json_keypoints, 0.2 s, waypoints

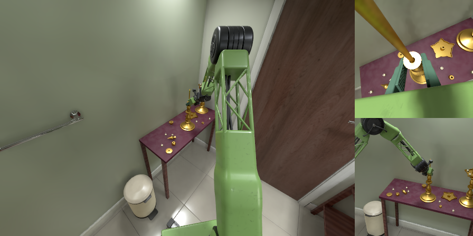R 992 -63 952, 64 35 -68, 48 -88 0, 33. Base. Head -9 35. Camera 27 182 1504, 81 -12 -58, -15 -99 0
{"arm": {"points": [914.4, -105.0, 1033.9, 978.8, -39.9, 951.9, 1004.2, -86.5, 952.2]}, "base": [0.0, 0.0, 0.000], "head": [-0.150, 0.619]}

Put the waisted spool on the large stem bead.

{"arm": {"points": [914.4, -105.0, 1028.9, 986.7, -54.3, 947.0, 996.4, -72.1, 947.1]}, "head": [-0.148, 0.620]}
